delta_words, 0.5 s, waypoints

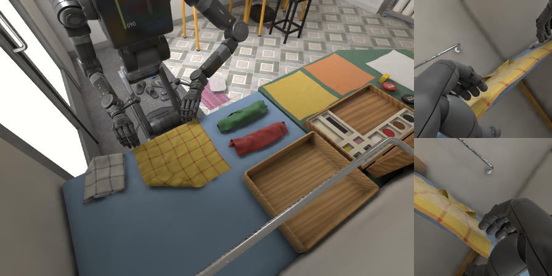R -302 667 448, 40 64 -65, 34 -77 -55, 52, tips 15 13 124, 21 81 126, 4 81 125, -13 81 122, -28 84 109. L -106 668 574, -14 64 -75, 11 77 63, 53, tips 15 -13 125, 21 -81 125, 4 -81 125, -12 -82 122, -27 -83 109. Base. Camera 663, -2 82 57, 100 2 0

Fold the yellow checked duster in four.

R right 20 near 33t500500500i500500500m500500500r500500500l500500500 L right 20 up 1 near 33 close 1t500500500i500499500m500499500r500499500l500500500 B500500500
